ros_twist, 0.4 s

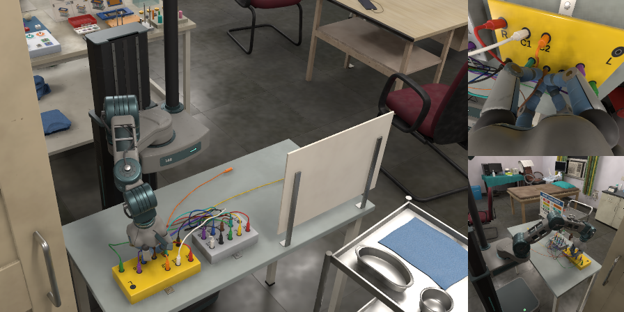R 507 -304 74, -18 19 -97, -63 -78 -3, 12, tips 0 -22 156, 7 0 152, 0 9 158, -8 0 156. Base. Camera 1520 -892 1289, -60 53 -60, 63 77 5

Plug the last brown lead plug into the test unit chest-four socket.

twist: {linear: {x: 0.008, y: -0.009, z: -0.015}, angular: {x: 0.00, y: 0.00, z: 0.00}}
gripper: {position: 0.000}
thumb: {thumb_x: 0.000, thumb_y: 0.000, thumb_z: 0.000}
index: {index_x: 0.000, index_y: 0.000, index_z: 0.000}
middle: {middle_x: 0.000, middle_y: 0.000, middle_z: 0.000}
ring: {ring_x: 0.000, ring_y: 0.000, ring_z: 0.000}
cmd_vel: {linear: {x: 0.000, y: 0.000}, angular: {z: 0.000}}
